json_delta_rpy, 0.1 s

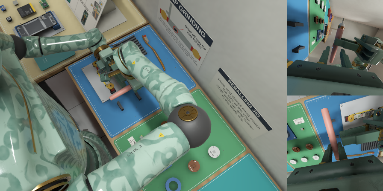R 387 39 142, 7 0 -100, 0 100 0, 19. L 362 73 138, 0 -100 0, 0 0 100, 34. Base. Camera 189 -283 990, 23 29 -93, 84 -55 3

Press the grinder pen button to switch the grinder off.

{"right": {"grip": 0.00}}
